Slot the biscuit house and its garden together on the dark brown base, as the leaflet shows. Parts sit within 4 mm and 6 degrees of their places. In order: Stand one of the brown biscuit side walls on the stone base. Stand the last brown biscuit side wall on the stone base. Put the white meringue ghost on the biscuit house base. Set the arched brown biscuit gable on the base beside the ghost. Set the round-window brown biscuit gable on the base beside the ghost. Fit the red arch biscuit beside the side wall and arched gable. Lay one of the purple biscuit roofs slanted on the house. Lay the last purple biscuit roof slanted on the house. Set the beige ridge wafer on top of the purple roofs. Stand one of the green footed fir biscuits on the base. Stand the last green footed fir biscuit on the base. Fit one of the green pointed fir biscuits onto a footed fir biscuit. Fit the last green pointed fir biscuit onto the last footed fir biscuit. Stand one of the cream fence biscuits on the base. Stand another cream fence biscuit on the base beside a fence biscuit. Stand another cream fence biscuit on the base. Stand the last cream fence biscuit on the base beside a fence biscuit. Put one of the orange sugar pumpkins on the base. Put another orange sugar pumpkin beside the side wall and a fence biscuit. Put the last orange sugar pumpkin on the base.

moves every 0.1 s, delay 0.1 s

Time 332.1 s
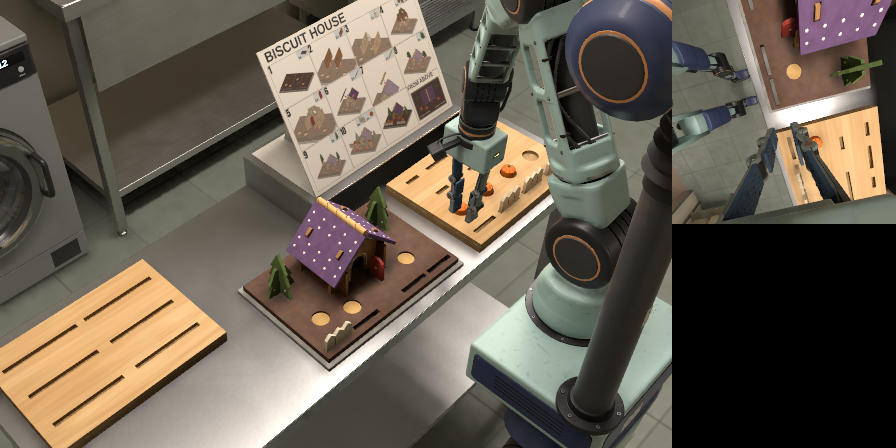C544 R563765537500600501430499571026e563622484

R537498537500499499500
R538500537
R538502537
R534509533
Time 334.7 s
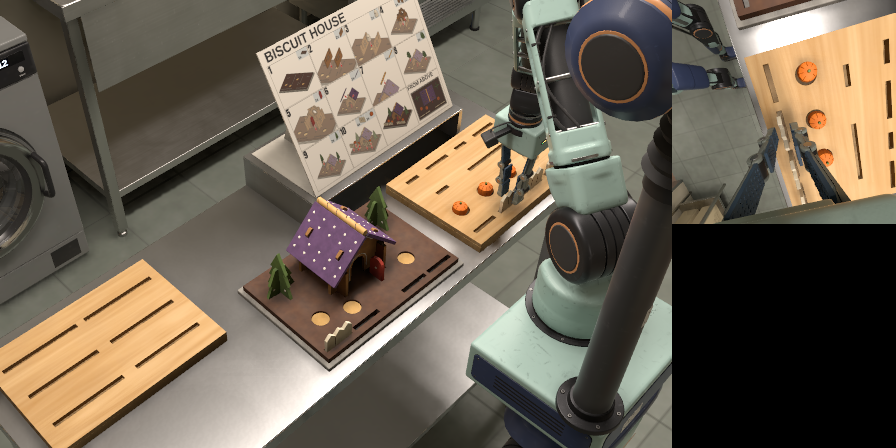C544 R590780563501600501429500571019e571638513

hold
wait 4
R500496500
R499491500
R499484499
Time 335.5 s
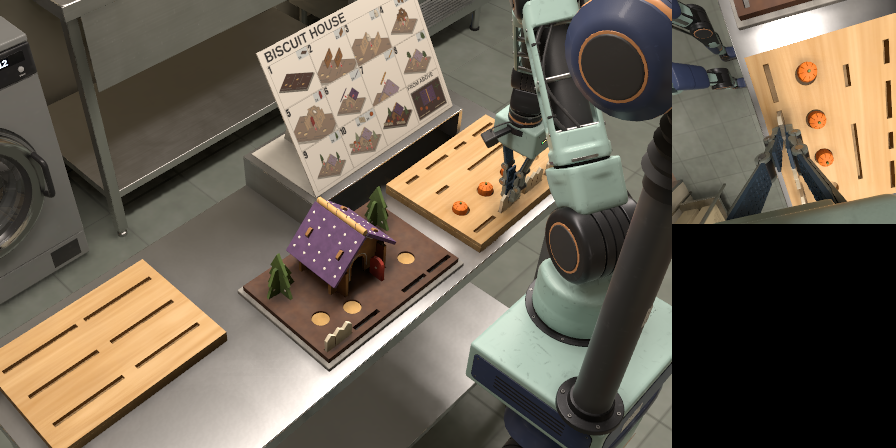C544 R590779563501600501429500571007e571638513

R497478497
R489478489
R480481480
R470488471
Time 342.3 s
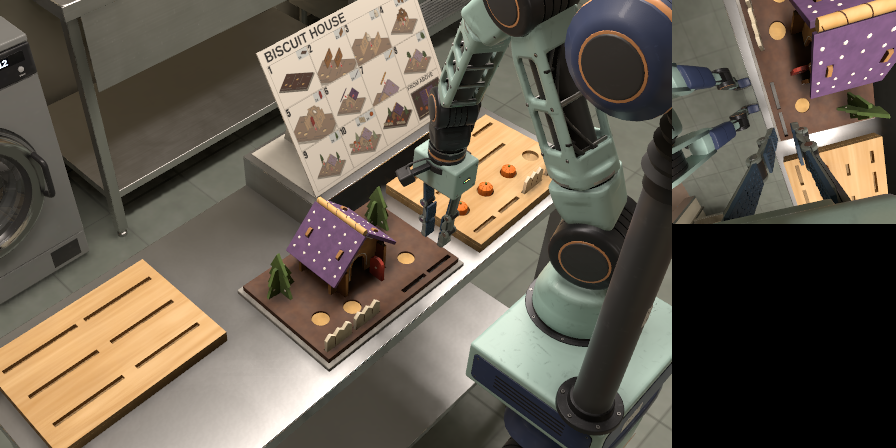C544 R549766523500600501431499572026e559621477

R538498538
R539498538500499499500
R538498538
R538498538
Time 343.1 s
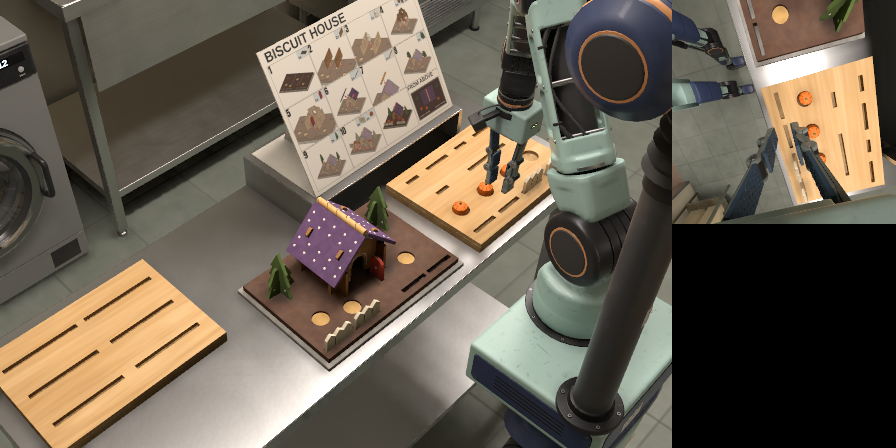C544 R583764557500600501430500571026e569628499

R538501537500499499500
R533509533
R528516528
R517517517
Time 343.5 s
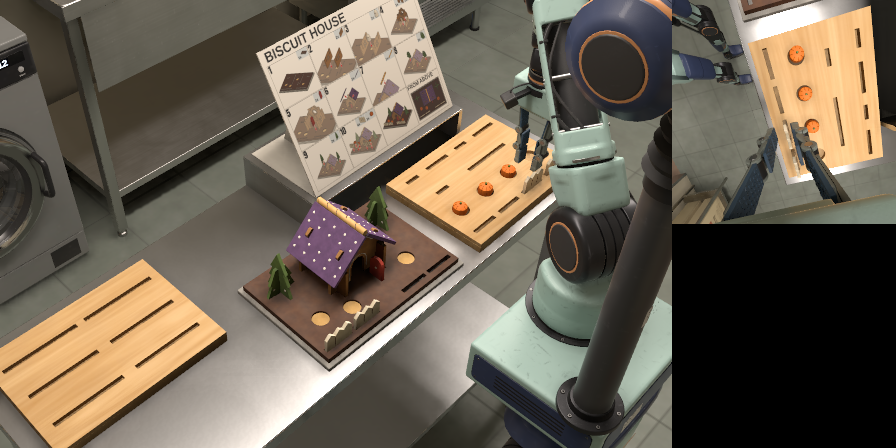C544 R599765573501600500429501571026e575636512

R507515507
R501510502
R499506500501500500500
hold
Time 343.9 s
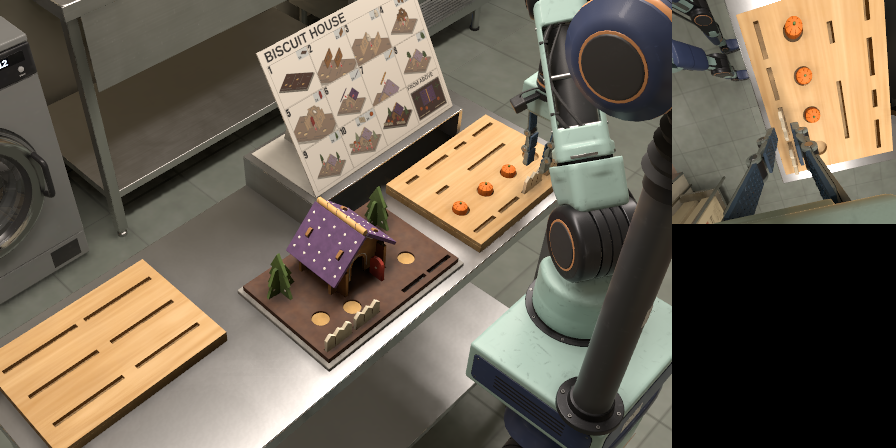C544 R604772577501600500429501571026e577641518

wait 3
R500500500
hold
hold
R501506500
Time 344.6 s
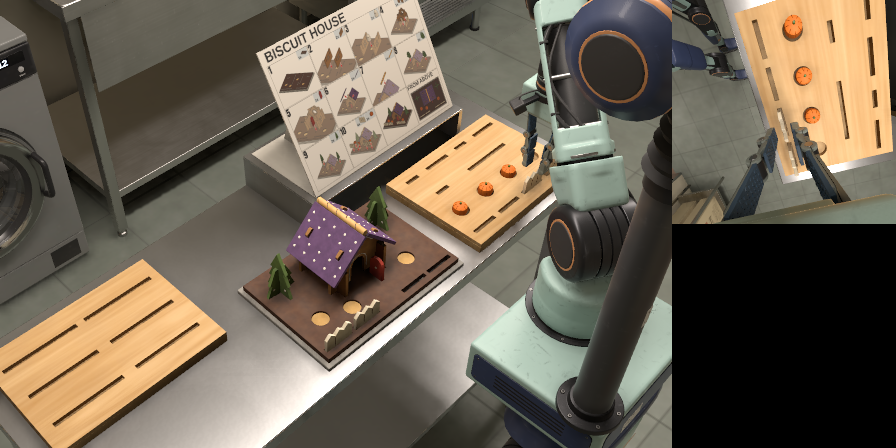C544 R603773577501600501429500571026e577641518

R501512500
R501516500
R500516500
R500511500
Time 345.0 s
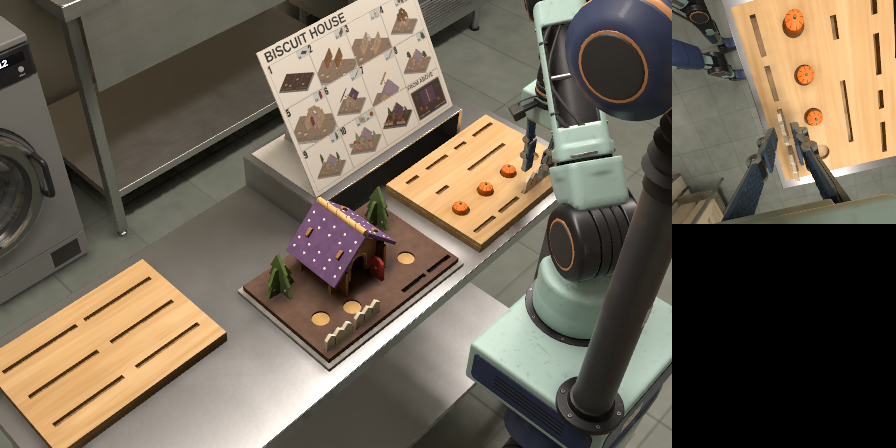C544 R604777577501600500429500571026e578644520

R500506500
hold
hold
R500499500500500500482
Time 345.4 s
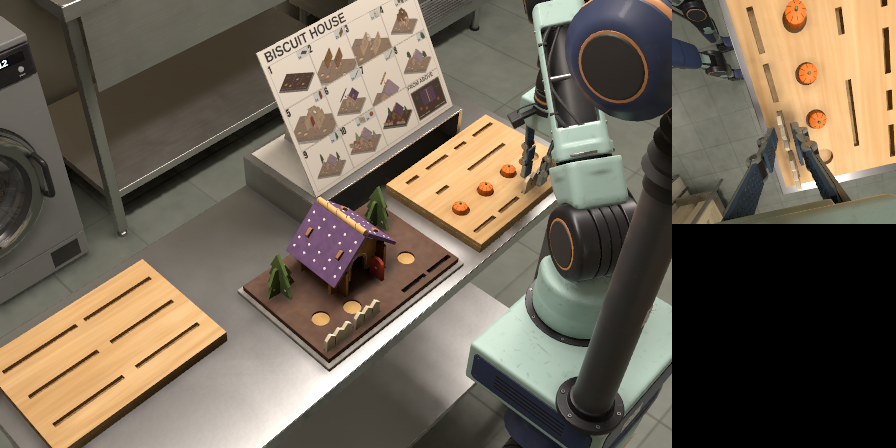C544 R604780577501600500429500571026e578645522

hold
R500500500
hold
hold
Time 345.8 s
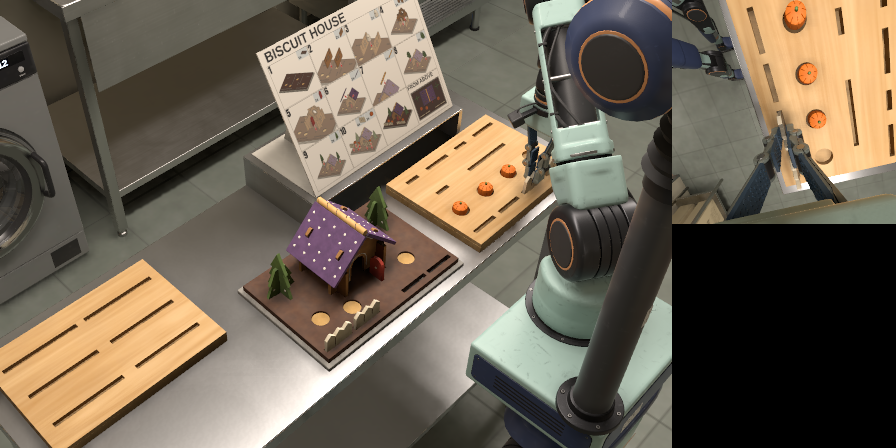C544 R604780577501600501429500571007e578645522

hold
R500497500
R500492500
R499484499
R497478497
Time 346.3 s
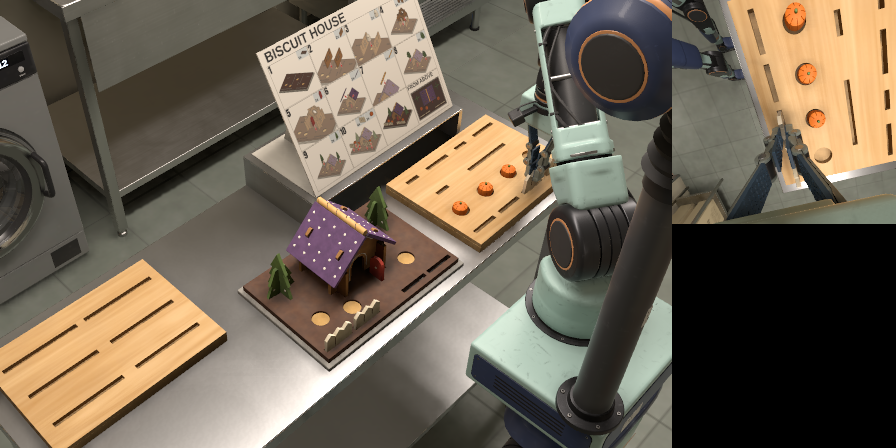C544 R604778577501600501429500571007e578644521

R490477489
R481481480
R471488472500501500500
R466494467
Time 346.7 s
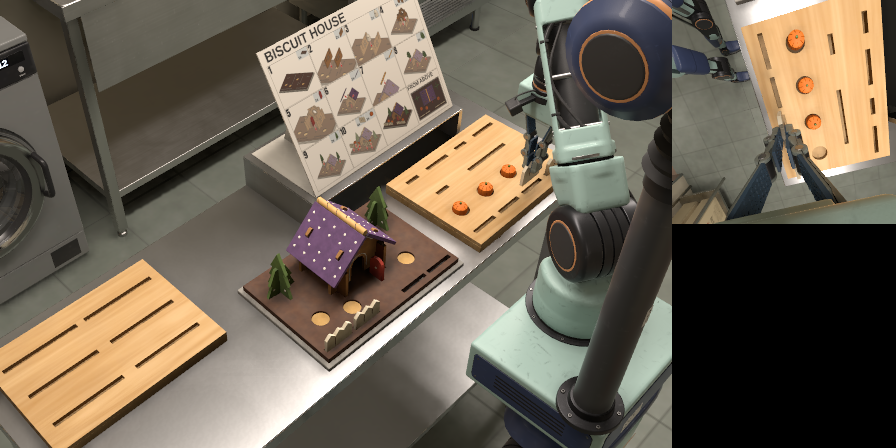C544 R599769572501600501429500571007e575637513

R464498464
R464500464
R464500464
R464500465
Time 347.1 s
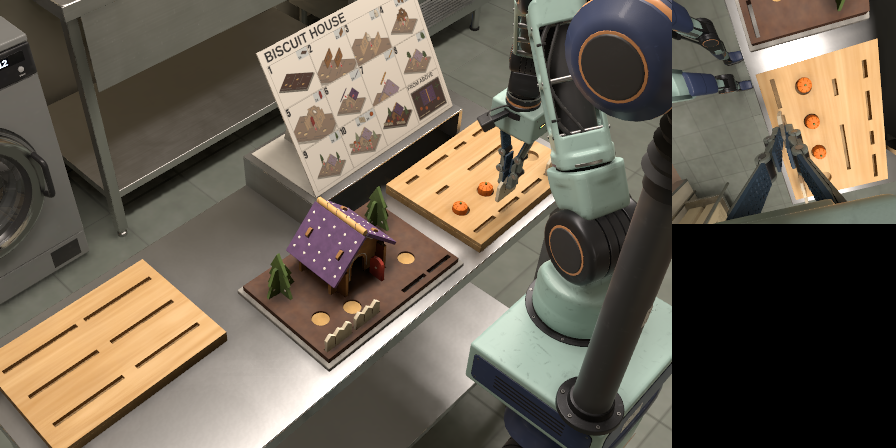C544 R584768557501600502430500571007e569629502

R464500465
R463500464
R463500463499501500500
R464500464
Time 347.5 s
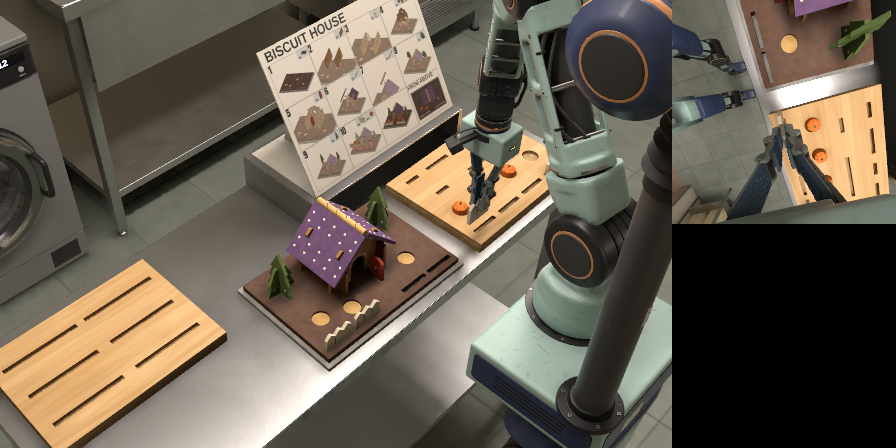C544 R570768544501600501430500571007e563624491

R464500465
R465500465
R465503465
R466506466499501501500
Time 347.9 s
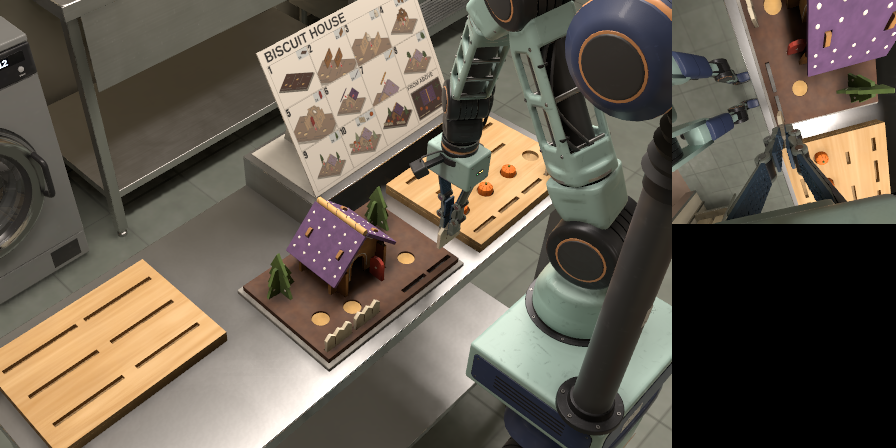C544 R552768526502600501431500572007e558622480

R469512469
R476517476
R486517486
R494513494
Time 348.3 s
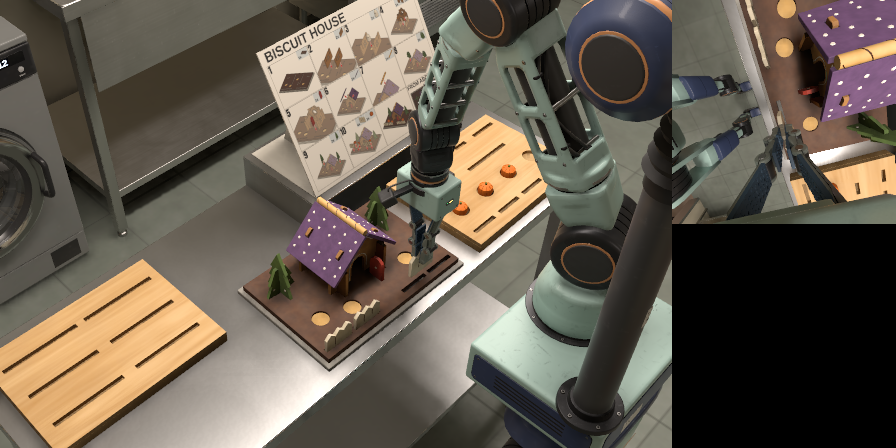C544 R539773512501600501431500573007e551623475

R499508499
R500504500
R500502501
R500501500
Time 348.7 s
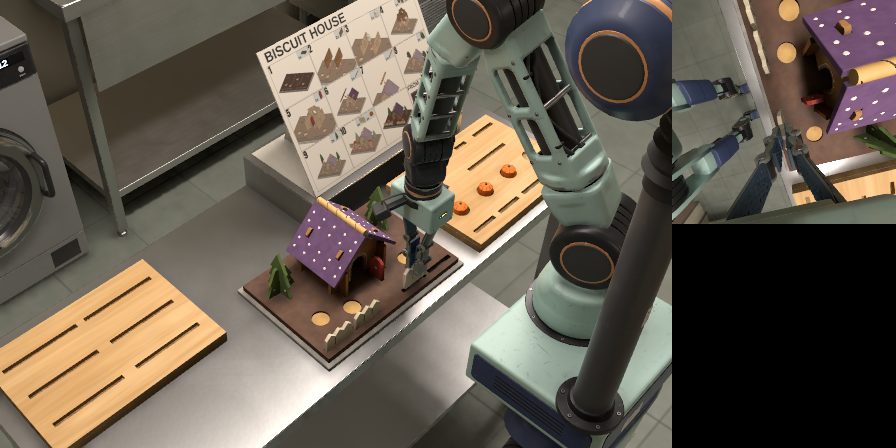C544 R538777511501600501431500573007e549626477

hold
hold
hold
R500501500
R500502500501500500500
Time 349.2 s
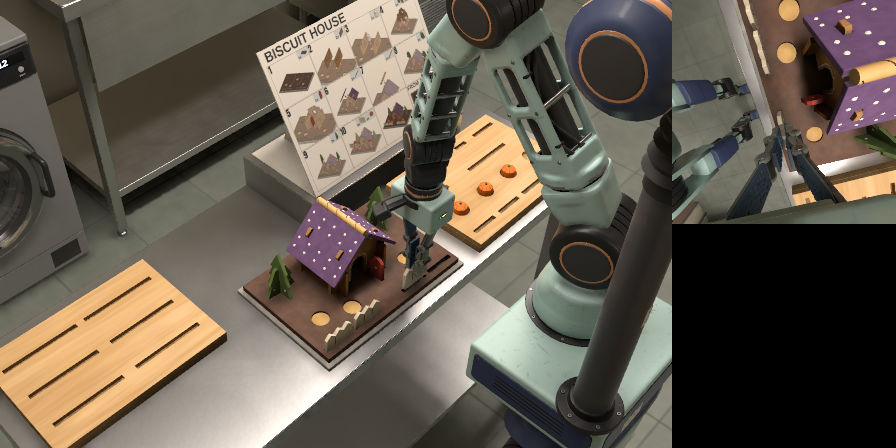C544 R538777511501600501431500573007e549626478

R500503500
R500504500
R500504500
R500504500
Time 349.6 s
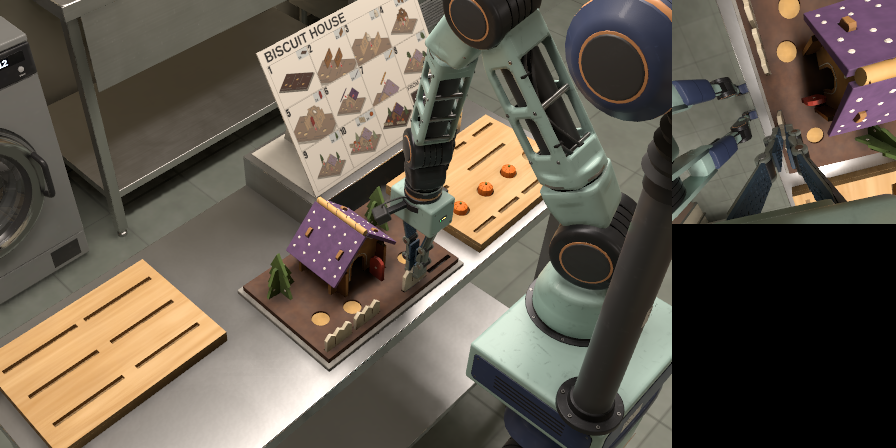C544 R538779511501600502431499573007e548626479

R500505500
R500505500
R500504500
R500503500
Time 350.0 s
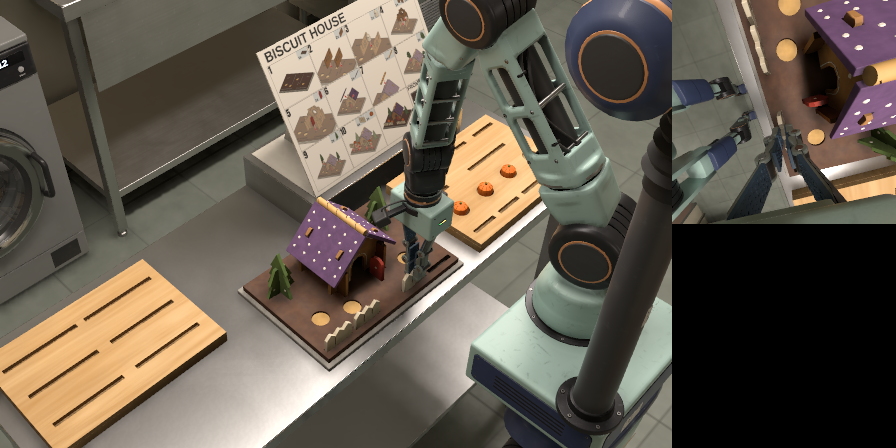C544 R538781511501600501431499573007e547628481

hold
hold
hold
R500500500500500501510
hold
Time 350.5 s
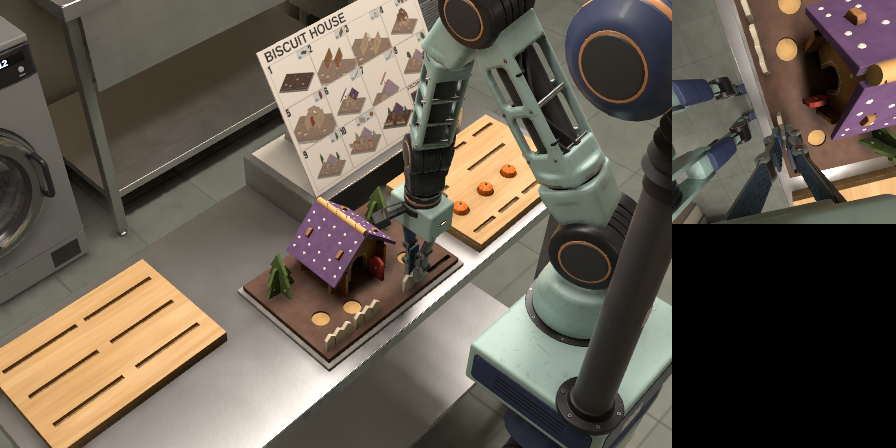C544 R538781511501600502431499573007e547628481

R500500500
hold
hold
hold
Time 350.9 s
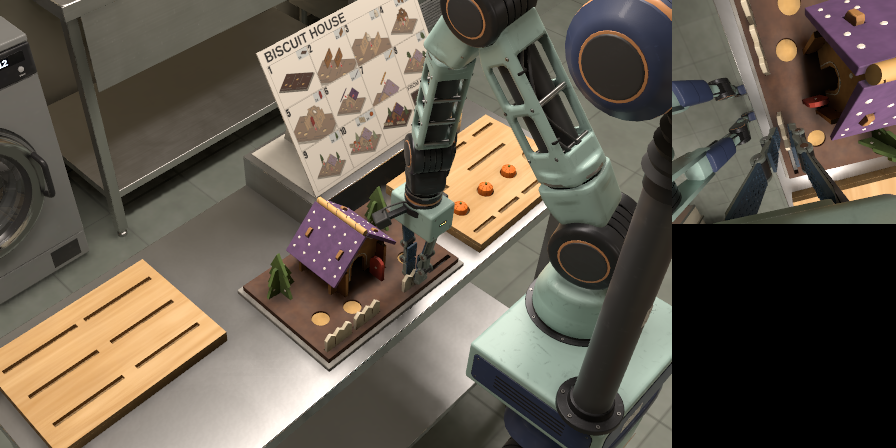C544 R538781511500600502431499573017e548628482

R500496500
R500491500
R502482500
R504476503500500500509
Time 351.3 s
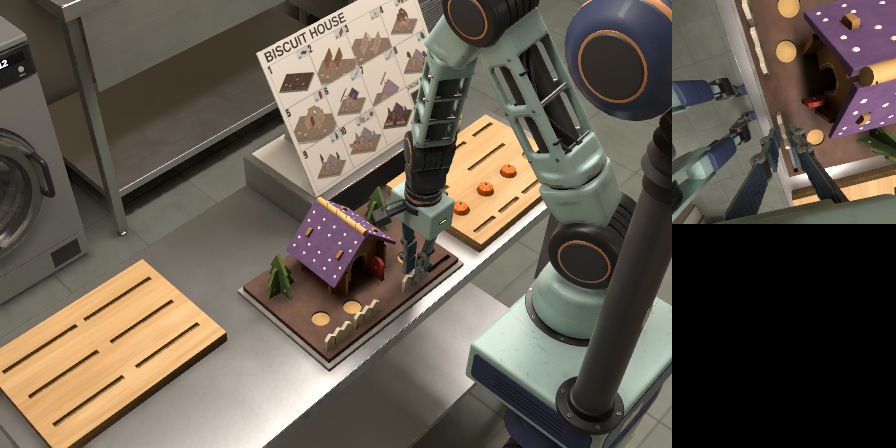C544 R538779511500600501431499573017e548627480

R513476513
R523479524500500499500
R531487532
R536493536
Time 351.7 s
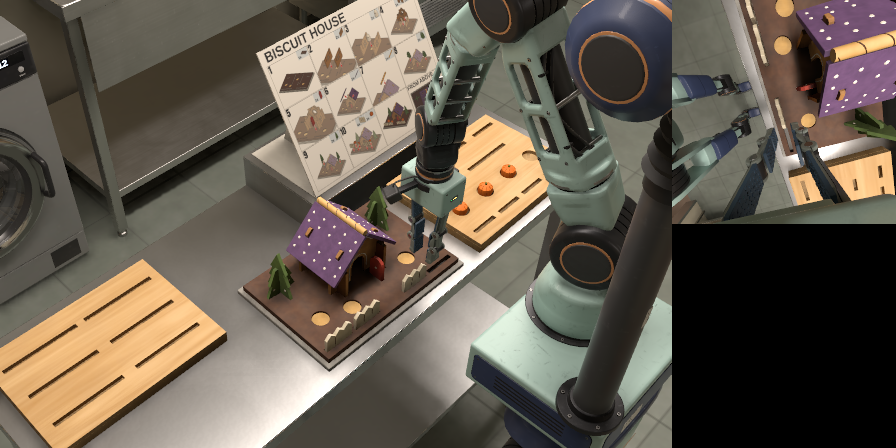C544 R543769516500600502431499573026e556621475

R538497538
R538497538
R538497538
R538497539501499499500
